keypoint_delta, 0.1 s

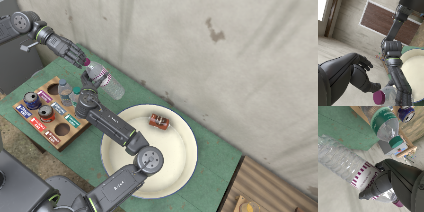R -108 788 581, 48 -4 88, -72 56 42, 58, tips 14 3 106, 17 75 107, 3 71 106, -11 71 103, -24 74 92. L -180 677 533, 64 77 -3, -58 50 64, 45, tips 13 -10 104, 17 -69 105, 3 -68 105, -10 -68 102, -23 -70 92. Base. Camera 1119, 16 86 49, 98 -18 0

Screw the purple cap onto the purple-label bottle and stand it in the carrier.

R458482544469527524475492501t495519500i500494500m501491498r500497500l501500500 L485463497497500501505498528t500500500i500500500m500500500l500500500 B500500500
